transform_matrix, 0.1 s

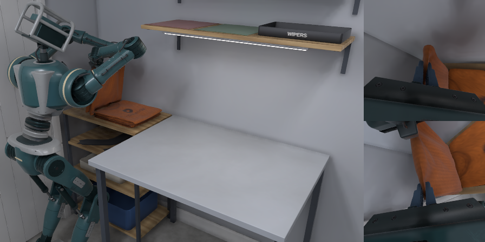R 399 55 1107, 53 64 -56, 4 -68 -73, 8. L 593 70 1106, 60 60 -52, 4 -67 -74, 7. Base. Camera -943 -1472 1601, 76 52 -38, 57 -82 2
right matrix: 0.848 0.035 0.528 0.399 -0.368 -0.678 0.637 0.055 0.380 -0.735 -0.562 1.107; gripper: 0.008
left matrix: 0.797 0.035 0.602 0.593 -0.426 -0.675 0.603 0.070 0.428 -0.737 -0.523 1.106; gripper: 0.007
base: 0.000 0.000 0.000

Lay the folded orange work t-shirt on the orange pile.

right matrix: 0.849 0.034 0.527 0.400 -0.363 -0.689 0.628 0.045 0.384 -0.724 -0.573 1.098; gripper: 0.005
left matrix: 0.798 0.034 0.602 0.594 -0.422 -0.681 0.598 0.060 0.431 -0.731 -0.529 1.097; gripper: 0.004
base: 0.000 0.000 -0.001
